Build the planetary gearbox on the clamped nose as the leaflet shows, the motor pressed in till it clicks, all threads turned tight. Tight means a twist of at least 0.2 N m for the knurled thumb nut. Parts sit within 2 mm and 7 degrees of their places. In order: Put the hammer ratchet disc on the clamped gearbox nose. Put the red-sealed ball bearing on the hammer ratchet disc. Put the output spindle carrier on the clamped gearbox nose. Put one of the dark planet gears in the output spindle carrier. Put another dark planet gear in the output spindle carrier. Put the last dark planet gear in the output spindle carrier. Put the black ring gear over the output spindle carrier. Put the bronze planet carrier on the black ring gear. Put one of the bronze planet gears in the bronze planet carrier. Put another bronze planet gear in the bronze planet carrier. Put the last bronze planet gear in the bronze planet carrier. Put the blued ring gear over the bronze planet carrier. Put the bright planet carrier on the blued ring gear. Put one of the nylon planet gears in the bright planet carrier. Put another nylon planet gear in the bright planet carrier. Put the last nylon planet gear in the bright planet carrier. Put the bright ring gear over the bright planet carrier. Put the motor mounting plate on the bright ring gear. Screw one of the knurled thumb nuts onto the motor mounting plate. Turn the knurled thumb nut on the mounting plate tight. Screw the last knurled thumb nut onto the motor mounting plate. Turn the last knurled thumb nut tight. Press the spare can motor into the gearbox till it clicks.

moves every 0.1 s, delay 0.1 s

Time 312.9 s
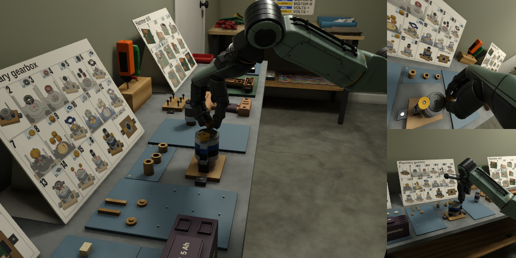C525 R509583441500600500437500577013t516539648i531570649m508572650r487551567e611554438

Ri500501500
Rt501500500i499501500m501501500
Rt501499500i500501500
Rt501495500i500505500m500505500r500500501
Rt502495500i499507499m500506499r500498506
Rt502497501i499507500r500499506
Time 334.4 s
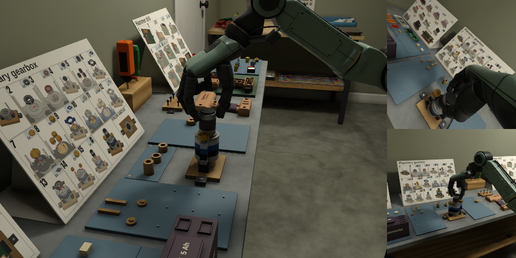C525 R507575433501600500401501487036t520527649i531582650m509582650r486551567e613554442

Rt500492500i500510500m500511500r501499506
Rt500495500r501499507
Rt500498500r500499506
Rr500499505
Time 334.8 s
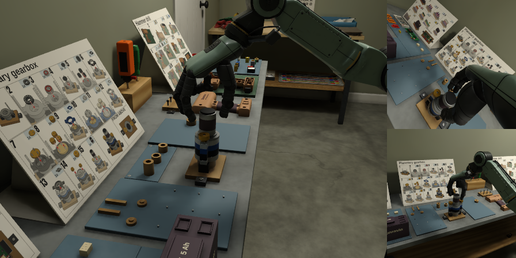C525 R507575433501600500401501487056t519518649i531593650m509594650r487549576e613554442

hold
R501497500
R502484500
R504471499
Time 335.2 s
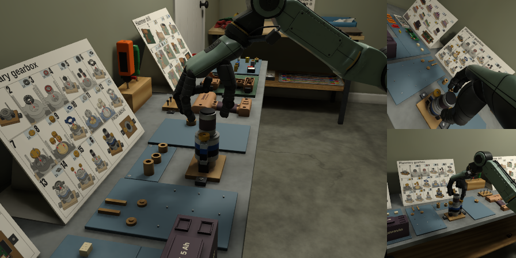C525 R507574433501600500401501487056t519518648i531594650m509594650r487549580e612554442

R514465497
R525467495
R530474494
R527481494
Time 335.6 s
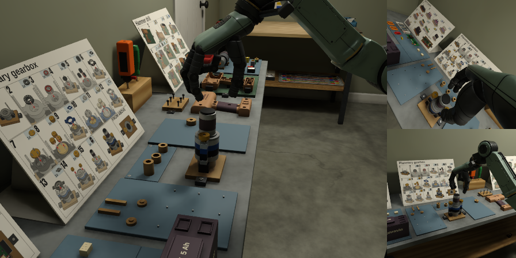C525 R515559431500600500401500487057t519518648i531594650m509594650r487549580e613554442

R516490496
hold
hold
hold
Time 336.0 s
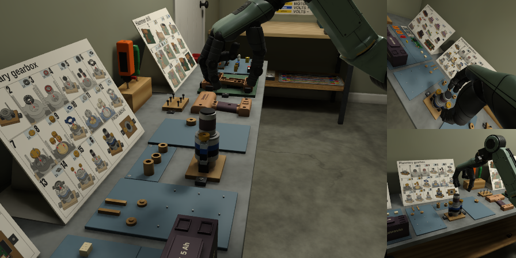C525 R520556430501600500401501487057t519518648i531594650m509594650r487549580e614555442

hold
hold
hold
R500500500
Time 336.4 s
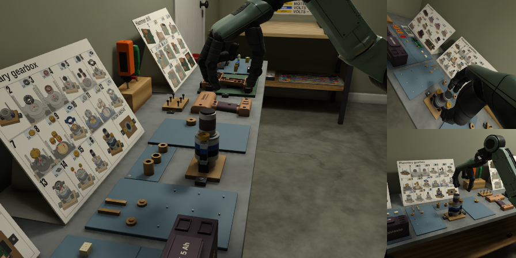C525 R520556430501600500401501487057t519518648i531594650m509594650r487549580e614555442

hold
hold
hold
hold
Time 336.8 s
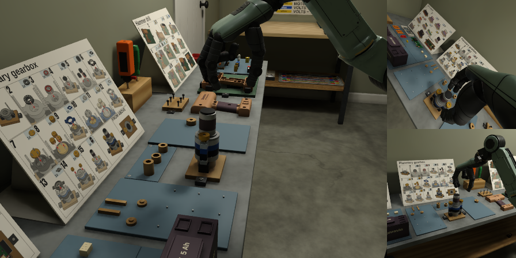C525 R520556430501600500401501487057t519518648i531594650m509594650r487549580e614555442

hold
hold
hold
hold
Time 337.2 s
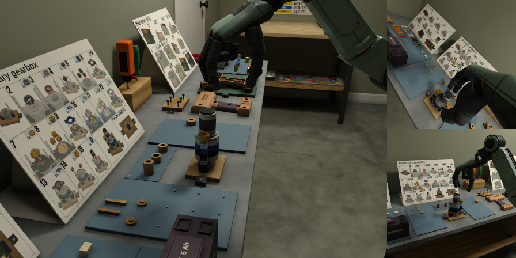C525 R520556430501600500401501487057t519518648i531594650m509594650r487549580e614555442

hold
hold
hold
hold
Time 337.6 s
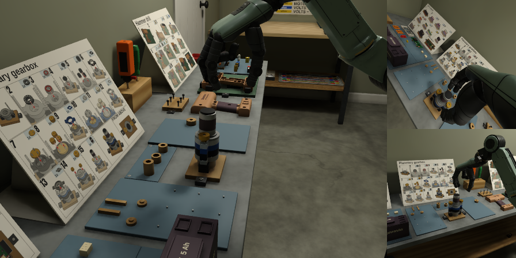C525 R520556430501600500401501487057t519518648i531594650m509594650r487549580e614555442

done
